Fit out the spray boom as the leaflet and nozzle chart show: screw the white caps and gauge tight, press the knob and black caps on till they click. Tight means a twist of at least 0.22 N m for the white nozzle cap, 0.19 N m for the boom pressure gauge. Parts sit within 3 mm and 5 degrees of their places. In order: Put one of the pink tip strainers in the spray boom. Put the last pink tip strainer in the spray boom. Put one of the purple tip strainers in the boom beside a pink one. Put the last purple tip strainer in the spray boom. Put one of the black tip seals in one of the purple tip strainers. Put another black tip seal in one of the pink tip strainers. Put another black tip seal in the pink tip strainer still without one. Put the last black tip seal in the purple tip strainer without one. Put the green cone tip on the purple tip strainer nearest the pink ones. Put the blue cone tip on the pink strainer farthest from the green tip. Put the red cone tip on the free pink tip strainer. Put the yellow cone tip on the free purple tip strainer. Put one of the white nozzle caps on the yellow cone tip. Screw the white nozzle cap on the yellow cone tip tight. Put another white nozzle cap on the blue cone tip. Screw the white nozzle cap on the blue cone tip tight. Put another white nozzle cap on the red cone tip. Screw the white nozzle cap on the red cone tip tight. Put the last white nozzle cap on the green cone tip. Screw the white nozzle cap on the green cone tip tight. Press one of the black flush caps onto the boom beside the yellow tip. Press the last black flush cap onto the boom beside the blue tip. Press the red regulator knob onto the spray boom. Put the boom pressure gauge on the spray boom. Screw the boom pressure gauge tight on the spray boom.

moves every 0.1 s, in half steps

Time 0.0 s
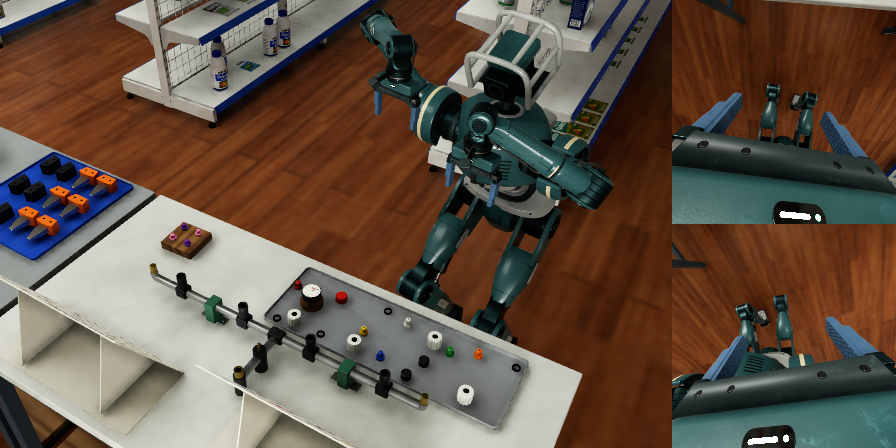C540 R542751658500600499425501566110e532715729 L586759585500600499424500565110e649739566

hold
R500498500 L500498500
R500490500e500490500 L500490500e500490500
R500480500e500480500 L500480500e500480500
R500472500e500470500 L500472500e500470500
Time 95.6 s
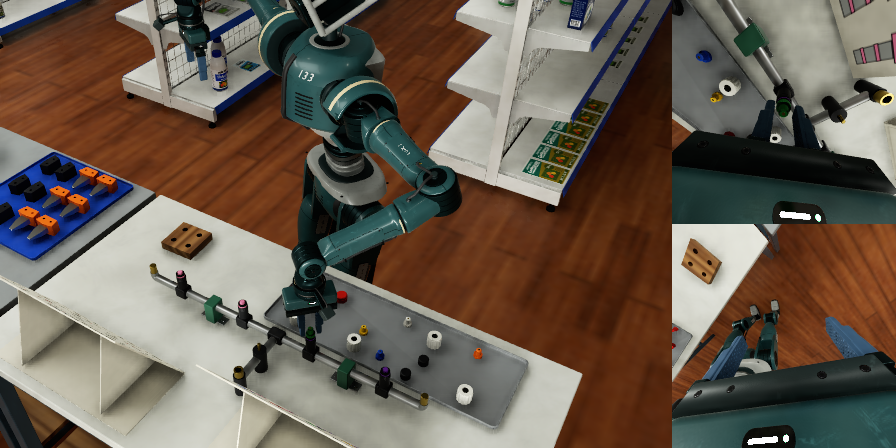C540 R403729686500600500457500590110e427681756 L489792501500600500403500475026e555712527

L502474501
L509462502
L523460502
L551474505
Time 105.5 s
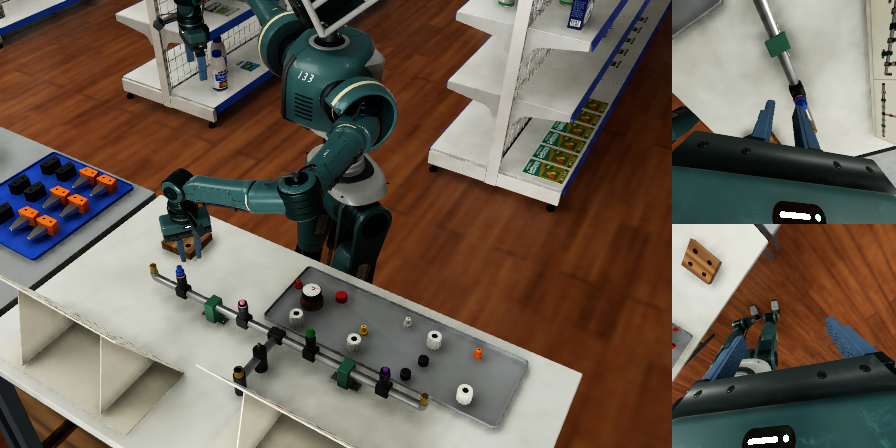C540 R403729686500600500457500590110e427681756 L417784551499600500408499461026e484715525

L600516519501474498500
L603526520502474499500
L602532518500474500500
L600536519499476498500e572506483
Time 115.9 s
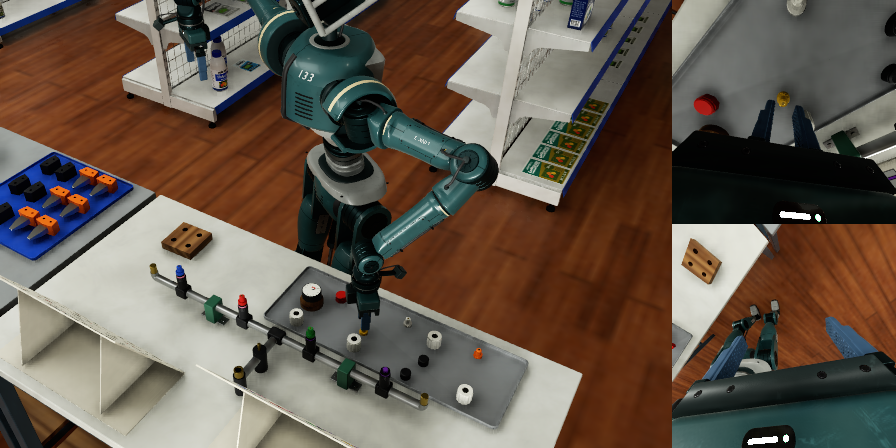C540 R403729686500600500457500590110e427681756 L520812525500600500515500401026e574708542

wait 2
L500506500
L502514501
L502524501
L501528502
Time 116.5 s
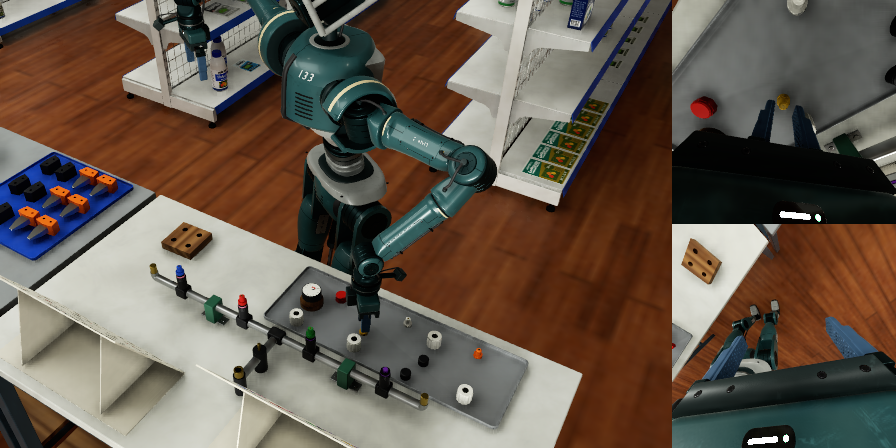C540 R403729686500600500457500590110e427681756 L520815525500600500515500401026e573709540

L500522500
L500514500
hold
L500502500
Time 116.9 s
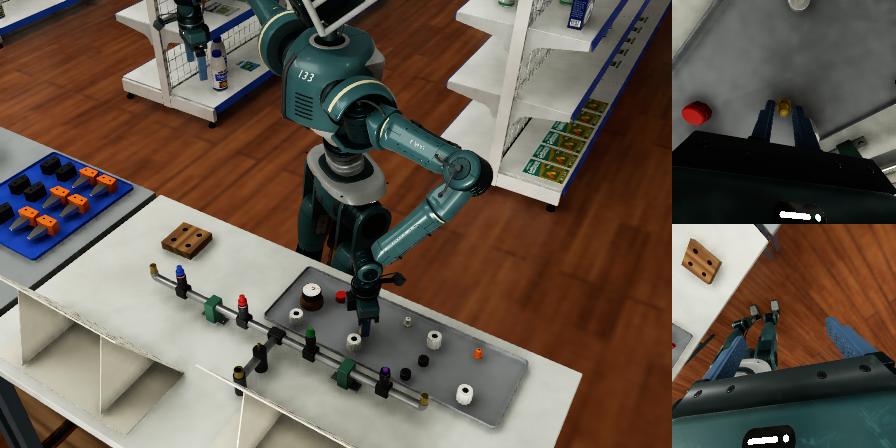C540 R403729686500600500457500590110e427681756 L520818525500600500515500401026e571710538

hold
L500500500500500500483
hold
hold
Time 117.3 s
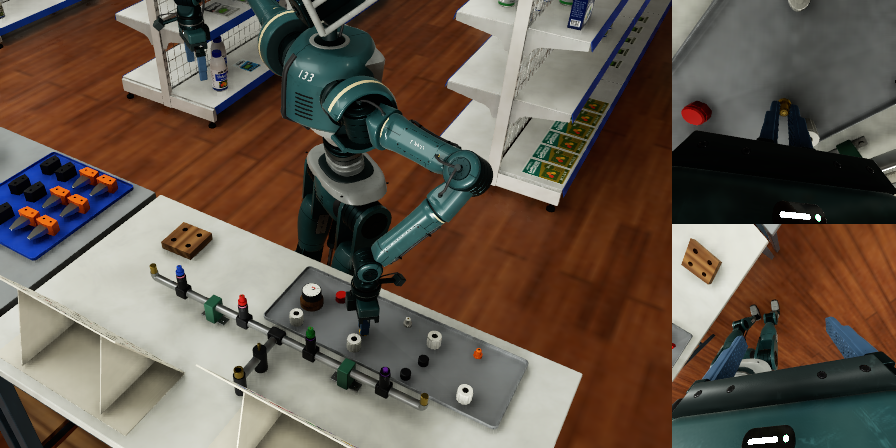C540 R403729686500600500457500590110e427681756 L520818525500600500515500401013e571710538

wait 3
L500500500500500500497
L500500500500500500497
L500500500500500500497
L500500500500500500497
L500500500500500500497
L500500500500500500497
L500500500500500500497
L500500500500500500497
L500500500500500500497
L500500500500500500497
L500496500500500500497
L500486500500500500497
L504468491500500500497
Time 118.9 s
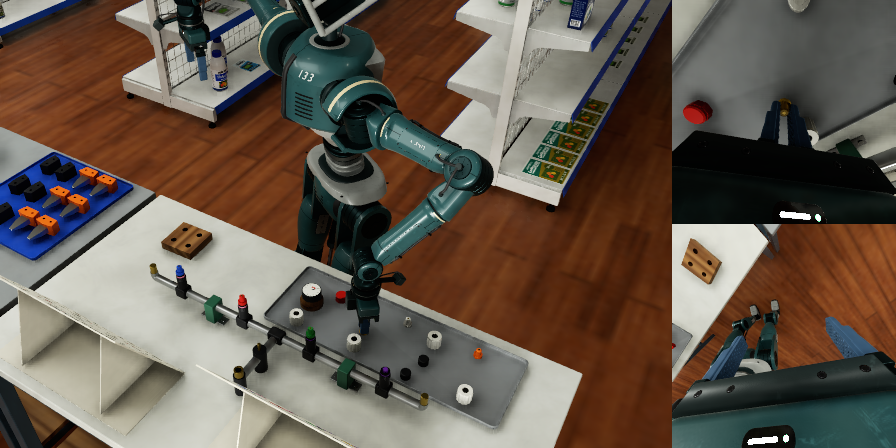C540 R403729686500600500457500590110e427681756 L520817525500600500515500401012e571709539

L507452473500500500497e529494530
L512444453500500500497
L516440436500500500497
L519442425499500498497
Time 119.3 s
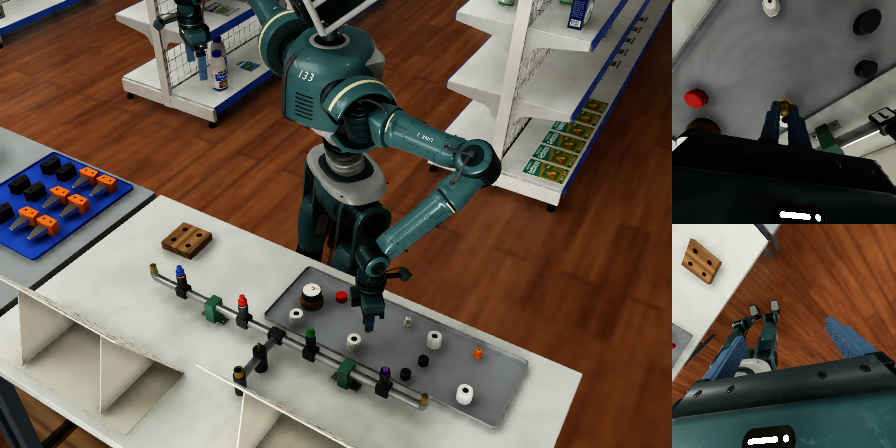C540 R403729686500600500457500590110e427681756 L523805516500600500515500401012e577707545

L520448420499500498497
L521452416500500500497e497506497
L523454413500500500505e497510495
L522458411
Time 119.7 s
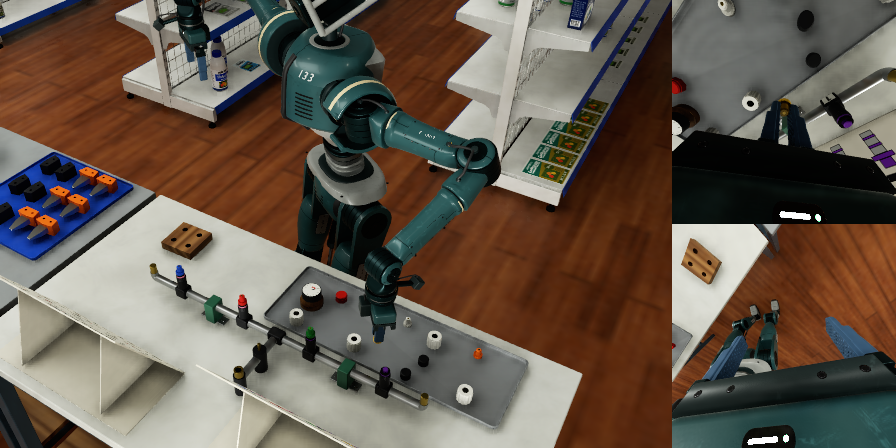C540 R403729686500600500457500590110e427681756 L527796501500600500515500401012e577708545

L523464413
L521472422
L518482435
L512494453
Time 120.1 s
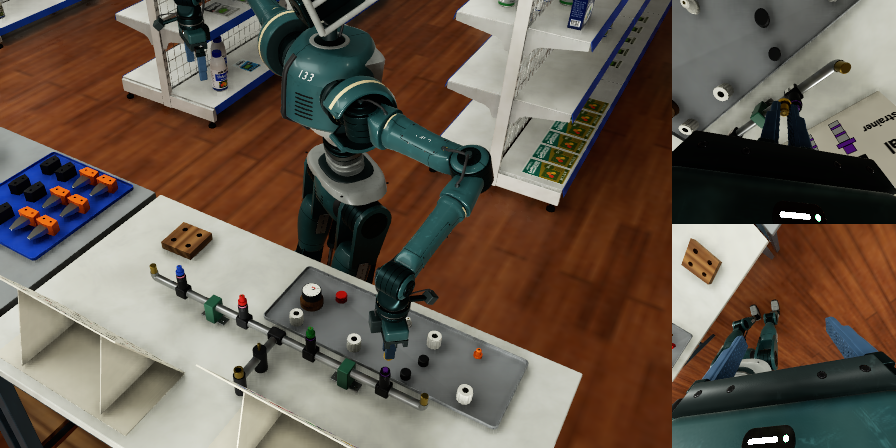C540 R403729686500600500457500590110e427681756 L532788482500600501515501401012e572709540

L507502473
L503506487
hold
hold
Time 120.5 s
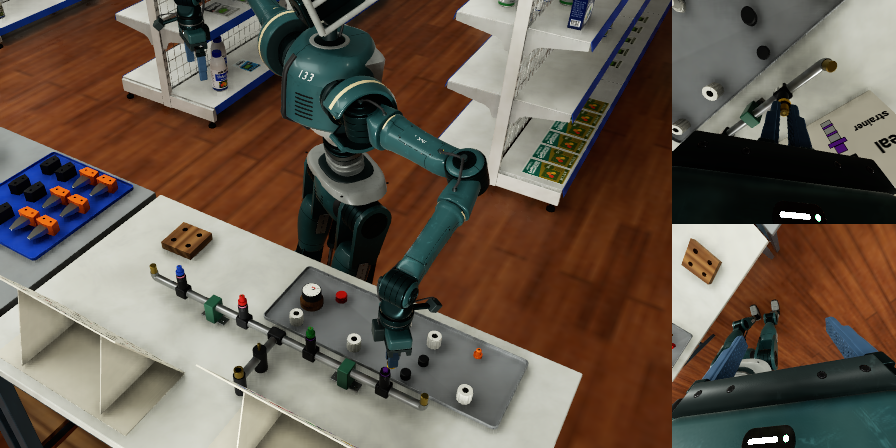C540 R403729686500600500457500590110e427681756 L533789478500600500515500401012e570709538

hold
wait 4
L492504500
L485510498
L485516498
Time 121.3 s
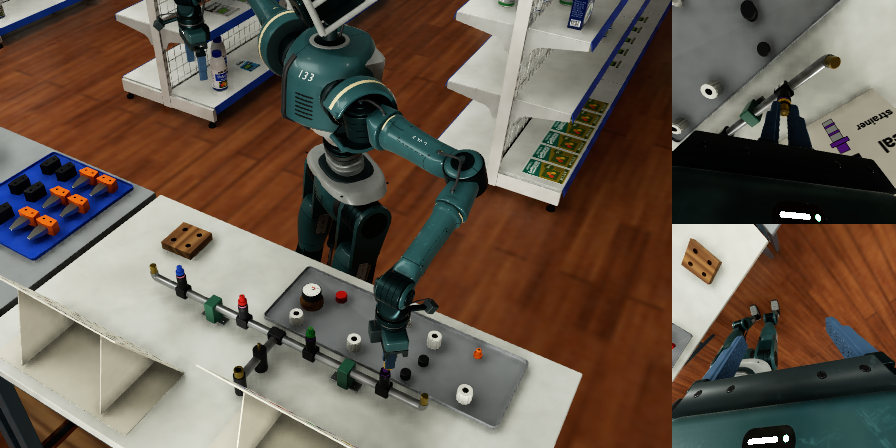C540 R403729686500600500457500590110e427681756 L531790478500600500515500401012e569709537

L491516498
L496514499
L498510501
L502508501
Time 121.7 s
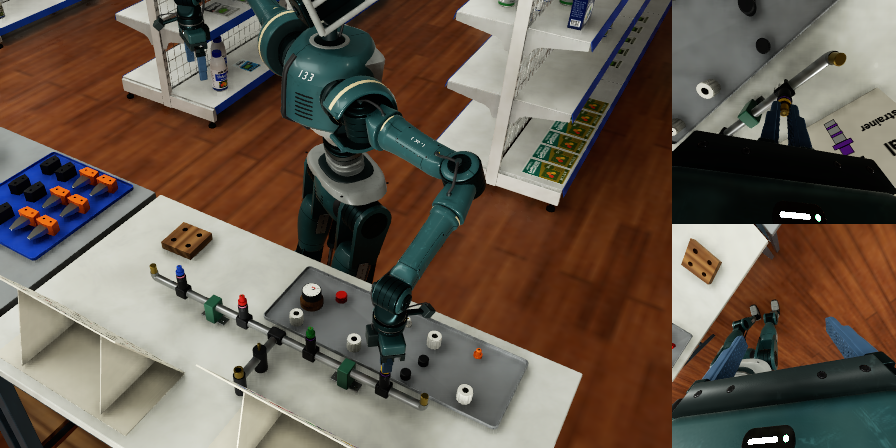C540 R403729686500600500457500590110e427681756 L530793478500600500515500401012e568710536

hold
hold
L502504499500500500515
L502504499500500500514
L500502500
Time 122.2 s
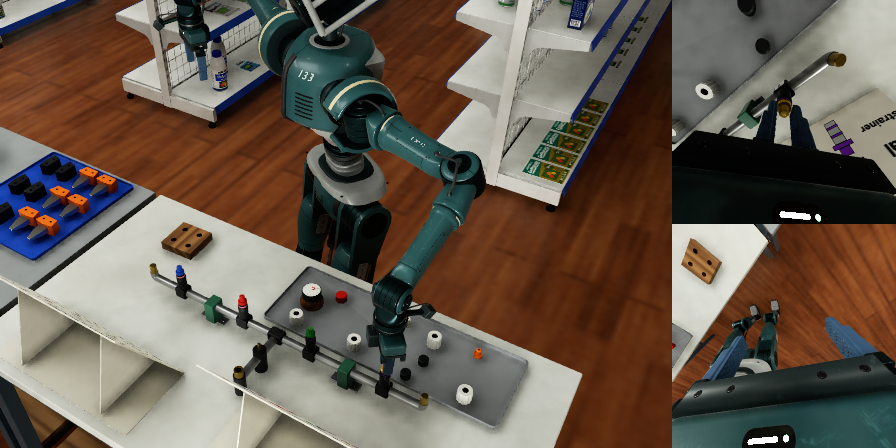C540 R403729686500600500457500590110e427681756 L530793478500600500515500401023e568710536

hold
L500492500
L500482500e507508504
L504470501500494500500e511504510
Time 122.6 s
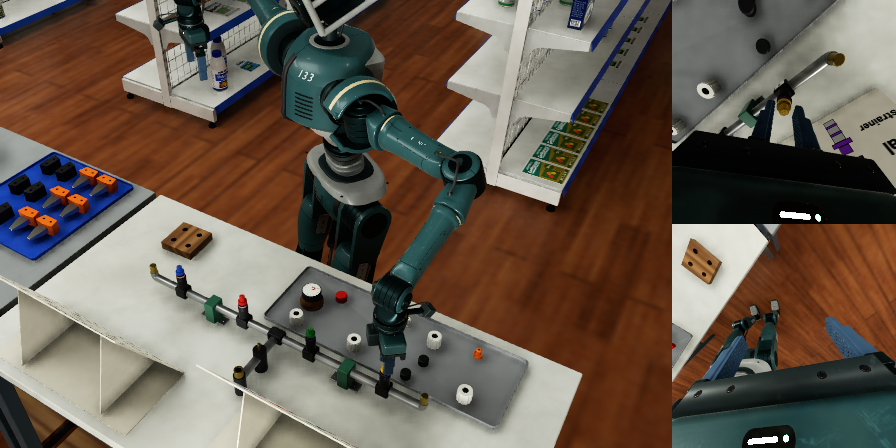C540 R403729686500600500457500590110e427681756 L530791478500600500515500401026e569710536

L511458501500484500500e513498511
L531460500500474500520
L554476500500466500500
L572496499500464500500
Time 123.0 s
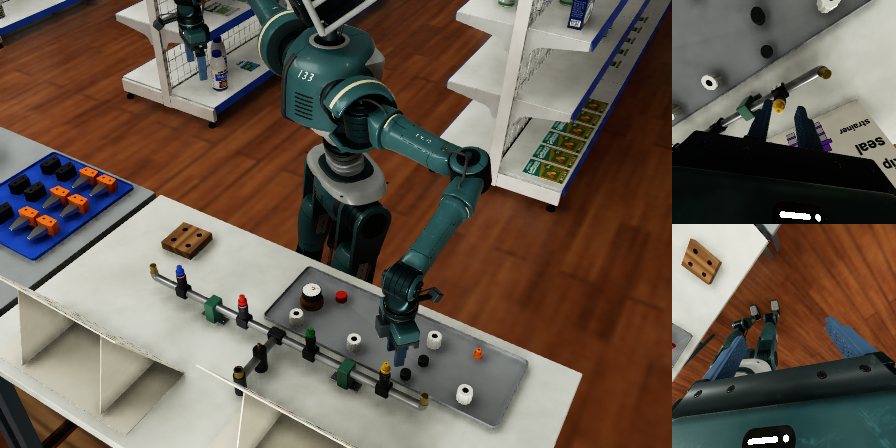C540 R403729686500600500457500590110e427681756 L537784478500600500532500405037e573709540

L582512499500464500500
L585526500500462500500e520502522
L583534501500462500500e517510518
L579540500500464500500e512512513
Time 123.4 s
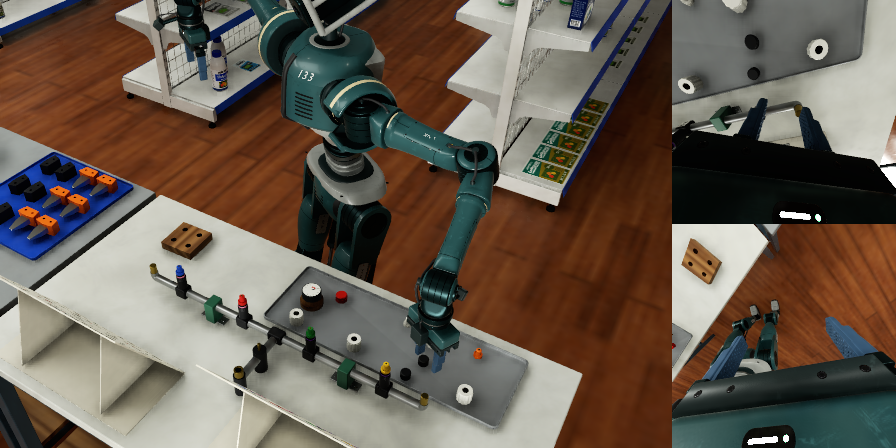C540 R403729686500600500457500590110e427680757 L554789478500600500557500418046e577709545

L576546498500464500500
L572552499499464498500
L566556499499464498500
L553558498500464500500
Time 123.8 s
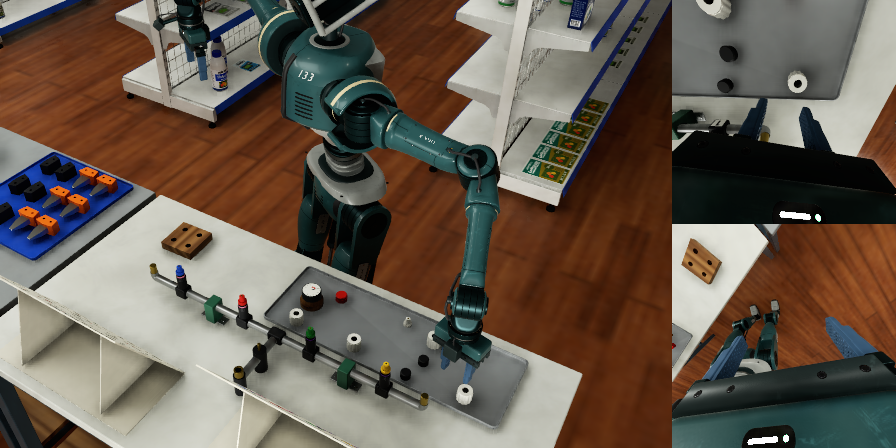C540 R403729686500600500457500590110e427681757 L570800478500600500577500436046e577712545

L537554498498462501500e492526494
L521542501498468499500
L510528499499476498500
L504514499500484500500
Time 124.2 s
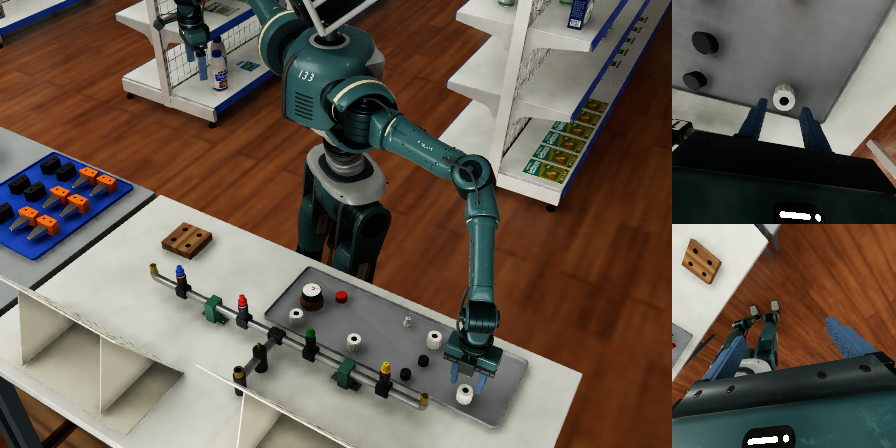C540 R403729686500600500457500590110e427681756 L575809478500600500589500454046e575717543

hold
hold
hold
hold
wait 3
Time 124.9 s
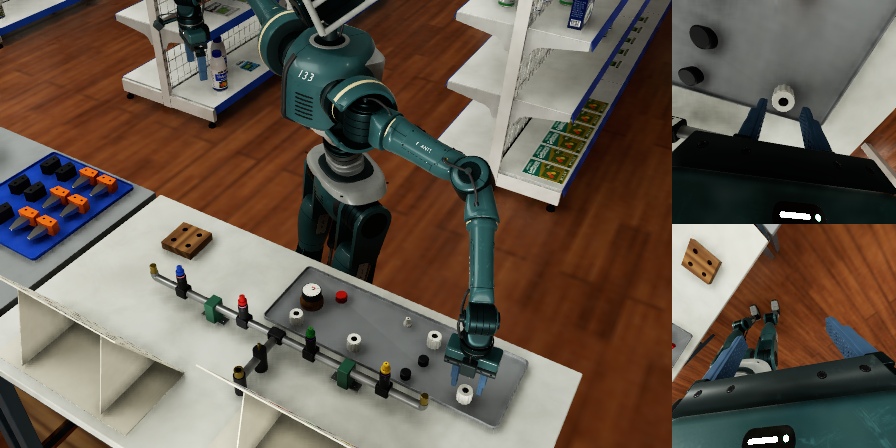C540 R403729686500600500457500590110e427681756 L575810478500600500591500458046e575717543

L499510502
L499520504
L501530502
L500534500
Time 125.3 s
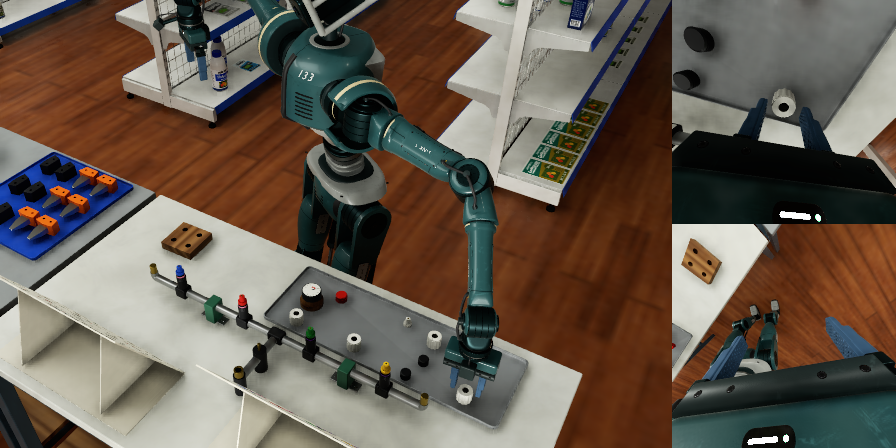C540 R403729686500600500457500590110e427681756 L575814479500600500591500458046e574718542

L500530500
L500520500
L500508500
hold
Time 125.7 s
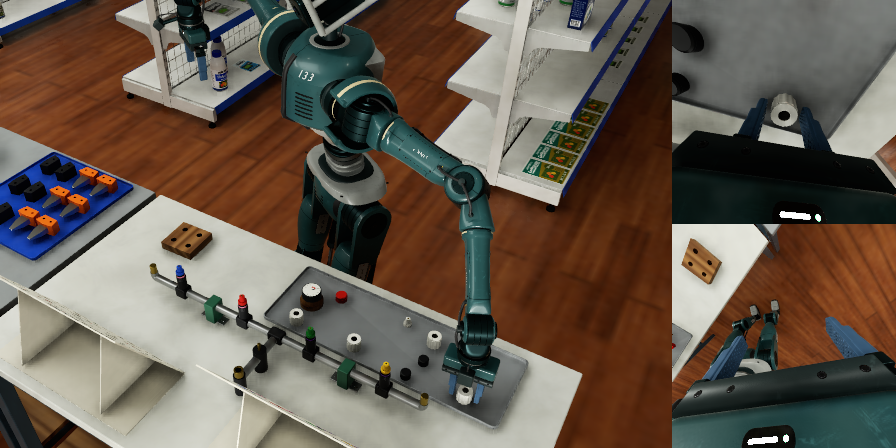C540 R403729686500600500457500590110e427681756 L575819479500600500591500458046e572721540

hold
L500500500500500500475
hold
hold
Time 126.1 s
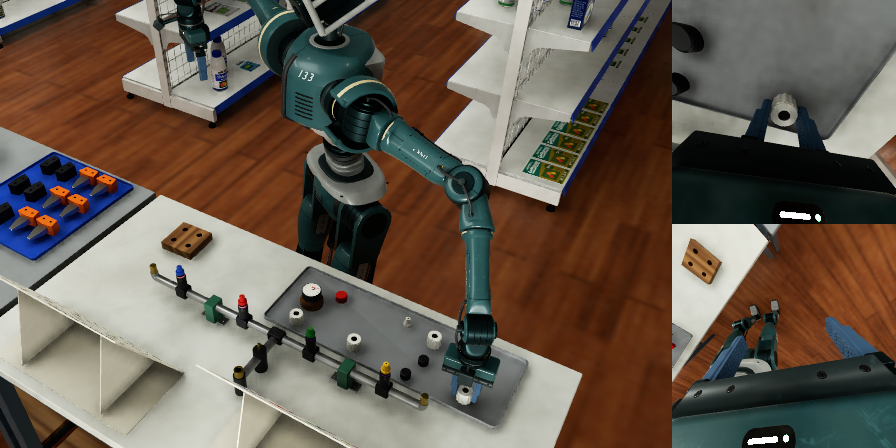C540 R403729686500600500457500590110e427681756 L575818479500600500591500458034e572721540

hold
hold
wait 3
L501490502500496500500
L499476502500490500500
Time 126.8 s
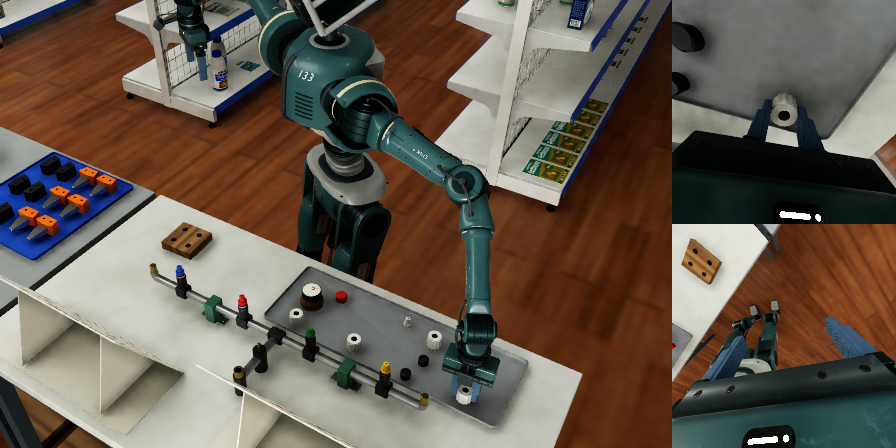C540 R403729686500600500457500590110e427681756 L575818479500600500591500459033e573720541

L493454506500478500500
L486436508500468500500e525462522
L472426512500464500500e528460526
L459424517500464500500
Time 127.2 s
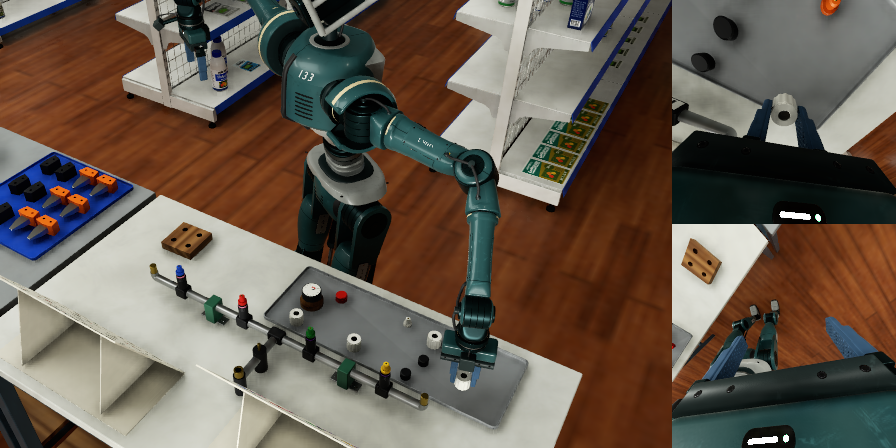C540 R403729686500600500457500590110e427680756 L572805480500600499598500479033e577712545

L445430521502464499500
L435438521502464501500
L426448518501464502500
L423454514501464502500
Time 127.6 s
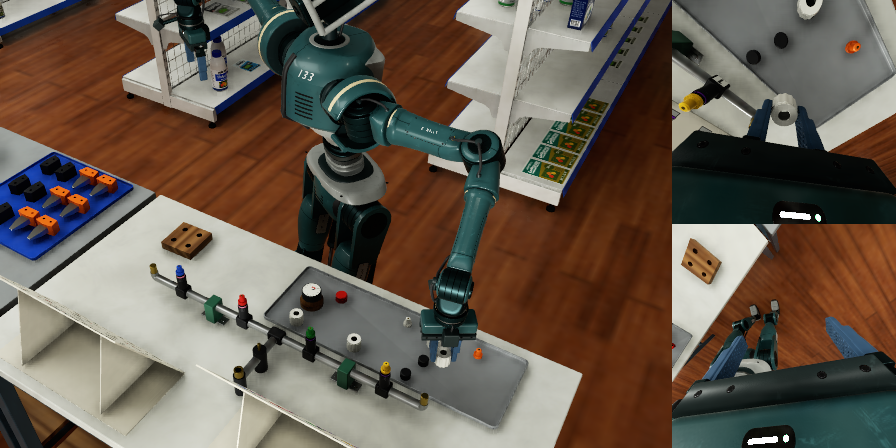C540 R403729686500600500457500590110e427680756 L559791484500600499600500505033e579704549

L418460509501464502500e491490490
L416466504500464500500e485496481
L414474496500464500500e479500475
L415482492502464499500e470506465
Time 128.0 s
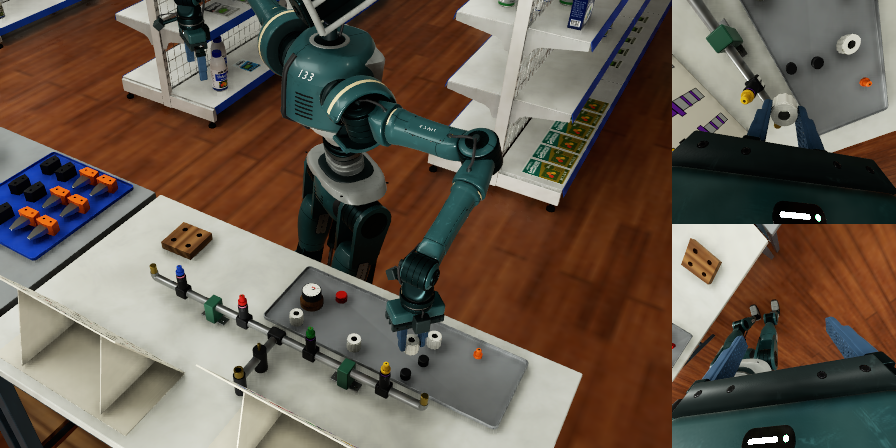C540 R403729686500600500457500590110e427680756 L541783485500600499595500532033e577702545

L422492488502464501500e470512466
L439500487501464502500
L462506489498472501500
L482508494500480500500
